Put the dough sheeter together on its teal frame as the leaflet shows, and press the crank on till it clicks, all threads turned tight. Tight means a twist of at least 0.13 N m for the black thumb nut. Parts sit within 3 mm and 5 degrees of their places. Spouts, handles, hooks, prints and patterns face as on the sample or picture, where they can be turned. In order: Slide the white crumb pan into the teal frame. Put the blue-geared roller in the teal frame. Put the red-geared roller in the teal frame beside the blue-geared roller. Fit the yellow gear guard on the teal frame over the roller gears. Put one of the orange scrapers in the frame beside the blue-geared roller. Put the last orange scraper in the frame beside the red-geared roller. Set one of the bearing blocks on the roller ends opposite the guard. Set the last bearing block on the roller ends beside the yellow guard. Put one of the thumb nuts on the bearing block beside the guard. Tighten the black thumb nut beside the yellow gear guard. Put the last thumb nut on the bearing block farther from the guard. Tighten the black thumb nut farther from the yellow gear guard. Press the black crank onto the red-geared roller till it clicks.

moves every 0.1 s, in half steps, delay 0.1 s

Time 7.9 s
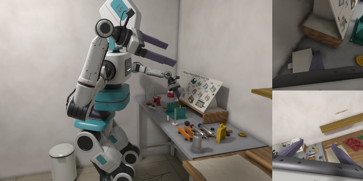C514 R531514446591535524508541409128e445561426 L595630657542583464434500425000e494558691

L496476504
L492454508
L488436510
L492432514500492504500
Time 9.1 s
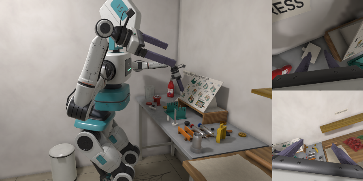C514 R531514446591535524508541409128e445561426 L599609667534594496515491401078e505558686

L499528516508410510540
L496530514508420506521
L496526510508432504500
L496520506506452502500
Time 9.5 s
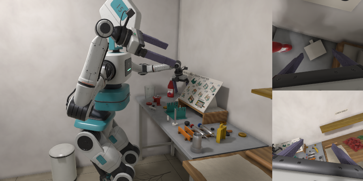C514 R531514446591535524508541409128e445561426 L599614670524596517566497425128e512562681

L498512502502472502500
L498506502500488500500
hold
hold
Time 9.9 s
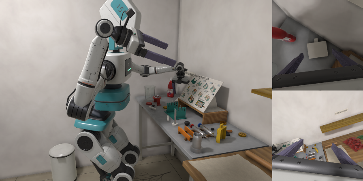C514 R531514446591535524508541409128e445561426 L598617671517595525583500444128e516565677

hold
L502508502
L504520506500500502500
L506534510
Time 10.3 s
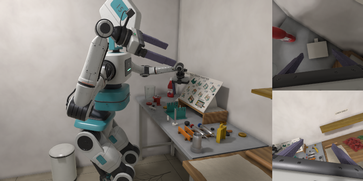C514 R531514446591535524508541409128e445561426 L598618672517595524583500444128e515565677

L508542510498502502500
L508542510
L506536508
L504528508
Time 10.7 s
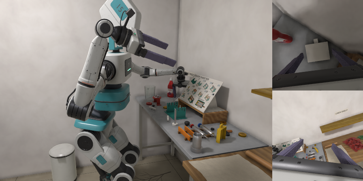C514 R531514446591535524508541409128e445561426 L600627674516596523582500443128e516567676

L504522506
L504516504
L502510502
hold
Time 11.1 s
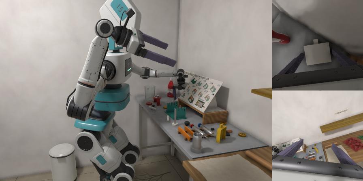C514 R531514446591535524508541409128e445561426 L600631675516596523582500443128e516569675

hold
L500500500500500500476
hold
hold
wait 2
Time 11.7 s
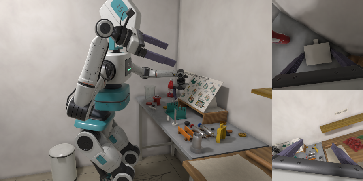C514 R531514446591535524508541409128e445561426 L600632675516596524582500443111e516569675

hold
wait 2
R502510512504496502460 L500488500
R505524528512494504460 L498472500
R508542550522488507460 L496448498
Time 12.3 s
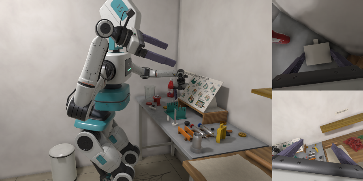C514 R531514447590535525509542410128e445561426 L600631675516596523582500443109e516569675

R512558570528482509460 L492428496500498500500
R513566583534480511460 L482422491498496504500
R511570586536478511463 L473426481494492508500
R511570586536478511500 L455436466492486512500
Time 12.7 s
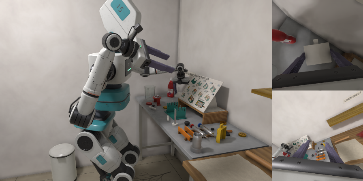C514 R534526461584534542515560421060e445571429 L598617674515596523583500444109e516564677

R511570586536478513500 L440444454487482516500
R511568586536478513500 L428450443485478519500e500472510
R511568586536478511500 L420456437481474521500e495456518
R511568584534478511500 L414458433481472523500e491458518
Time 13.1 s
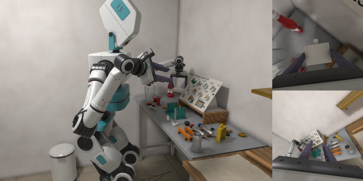C514 R537543482571525566520582447045e444589441 L584603663501599515590506457109e516557680

R511566582534478511500 L412458431479472523500e489458518
R511566582536478513500 L414458429479472523500e485454519
R511566582536478513500 L414456429479470523500e481458519
R511566580534478511500 L416454429479470525500e486468513
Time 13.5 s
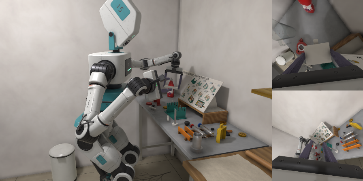C514 R539556499558512580520594471045e444598450 L567595650485599501595515473109e514550683

R511564578534480511500 L416454429481472525500e479474515
R509558572530482511500 L419456427481472523500e477480515
R508550560526484511500 L423456427479472523500e475486515
R507536540518488507500 L433460424477470525500
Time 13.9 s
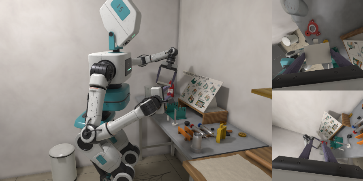C514 R542571518543492590513599502045e446609467 L547584633470593481595530493109e508543687

R503520524510494504500 L443462422477470525500
R502510512 L453466418479470525500
L463470417479468525500
L475474413477466527500
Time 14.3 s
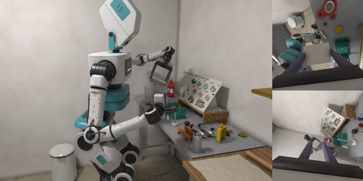C514 R543575523540487591510599510045e446610470 L536576619461584463590544506109e506543688

L487478411475466527500
L497482408475466525500
L507486406477466525500
L519490405477464527500
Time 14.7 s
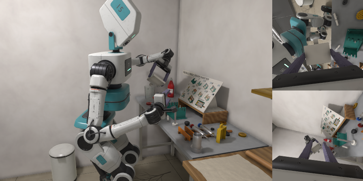C514 R543575523540487591510599509045e446610470 L532572600458568440576562518109e506544688

L532492401475464527500e516496493
Re500498492 L542496399475462527500e520482491
L554500400475460527500e527488485
L560506400475460527500e533500479
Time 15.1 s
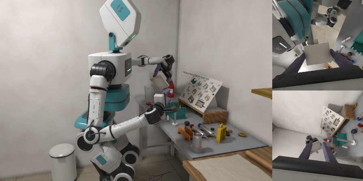C514 R543575522540488591510599509045e446610469 L539570576466545418553582523109e512544685

L563508402475460527500e539508473
L565508402475460529500e543516468
L565506404477462527500e545518464
L559506414479464523500e541518463
